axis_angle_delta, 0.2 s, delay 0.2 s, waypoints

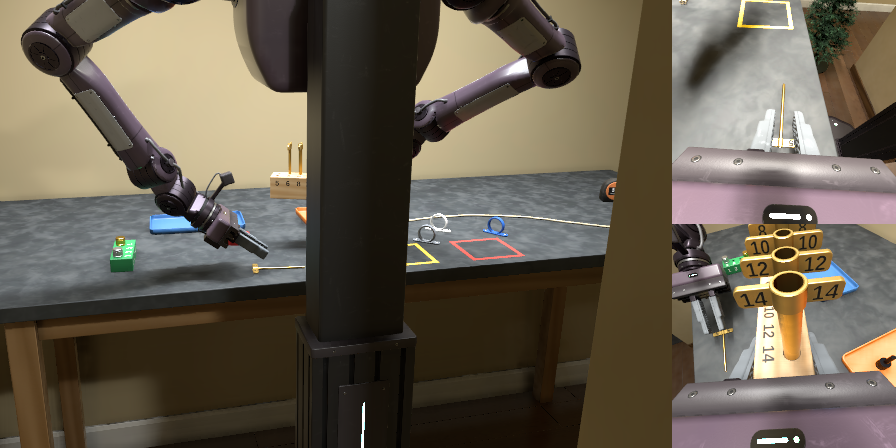R 434 -93 141, 29 80 -53, 94 -34 -1, 50. L 324 67 46, -9 -80 -59, -99 11 0, 21. Base. Camera -1028 300 543, 91 -27 -31, -27 -96 2

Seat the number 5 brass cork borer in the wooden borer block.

right position: 0.0 0.1 0.2; rotation: 0.23 0.18 0.96 0.8; gripper: 3.9
left position: -0.1 -0.5 -2.0; rotation: 0.55 0.57 0.61 0.2
base: 0.0 0.0 0.0
